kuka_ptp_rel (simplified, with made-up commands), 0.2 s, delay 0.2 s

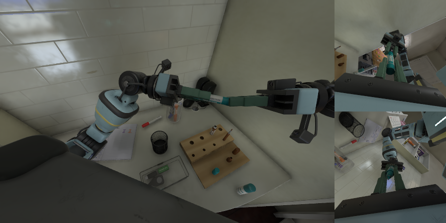R joints 131 54 -105 112 -5 43 -49, 436 -64 376, -16 96 -21, -82 -1 58, 20. L joints 62 23 -25 121 -81 57 -157, 433 5 373, 2 -100 0, -60 -1 80, 19. Torso joints 414. Base. Head 19 48. Camera 185 26 569, 63 22 -74, 32 -95 0

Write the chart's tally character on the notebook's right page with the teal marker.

R: PTP_REL {A1 0.15, A2 -0.04, A3 -0.10, A4 -0.05, A5 -0.02, A6 0.05, A7 0.29}
R: GRIP(29.8)
L: PTP_REL {A1 0.05, A2 0.05, A3 -0.01, A4 0.12, A5 -0.02, A6 -0.05, A7 0.17}
L: GRIP(0.2)
